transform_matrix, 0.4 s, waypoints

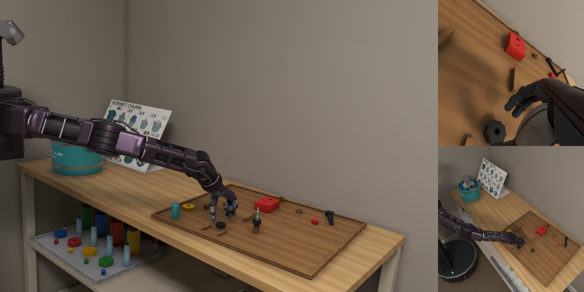R 538 -561 50, 0 0 -100, 99 -12 0, 41, tips 12 13 105, 20 67 105, 5 67 105, -8 34 55, -18 33 50. Base. Camera -293 -1445 547, 65 72 -22, 75 -66 7
matrix: 0.119 0.993 -0.003 0.538 0.993 -0.119 -0.002 -0.561 -0.002 -0.003 -1.000 0.050; gripper: 0.041; thumb: 0.012 0.013 0.105; index: 0.020 0.067 0.105; middle: 0.005 0.067 0.105; ring: -0.008 0.034 0.055; little: -0.018 0.033 0.050
base: 0.000 0.000 0.000

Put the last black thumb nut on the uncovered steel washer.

matrix: 0.119 0.993 -0.003 0.538 0.993 -0.119 -0.002 -0.561 -0.002 -0.003 -1.000 0.023; gripper: 0.042; thumb: 0.012 0.012 0.105
